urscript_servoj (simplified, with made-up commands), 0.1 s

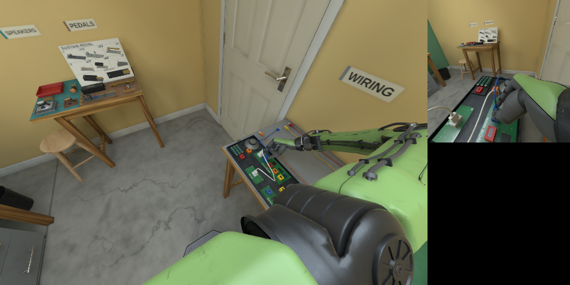R joints -50 85 77 44 108, 333 -468 53, -2 61 -79, 100 3 0, 3, tips 15 35 124, 15 61 126, 6 45 63, -10 43 56. Torso joints 712. Base. Head -29 52. Camera 116 -37 659, 55 -30 -78, -48 -88 0
servoj([-0.8738, 1.4816, 1.3403, 0.7594, 1.8808])
rq_move(247)
set_thumb([0.015, 0.035, 0.124])
set_index([0.015, 0.061, 0.126])
set_middle([0.006, 0.045, 0.063])
set_ring([-0.010, 0.043, 0.056])
set_torso([0.712])
set_base([0.000, 0.000, 0.0000])
set_head([-0.4997, 0.8992])

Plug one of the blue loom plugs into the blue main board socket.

servoj([-0.8764, 1.4842, 1.3427, 0.7536, 1.8678])
rq_move(255)
set_thumb([0.016, 0.048, 0.120])
set_index([0.018, 0.047, 0.122])
set_base([0.000, 0.000, -0.0004])
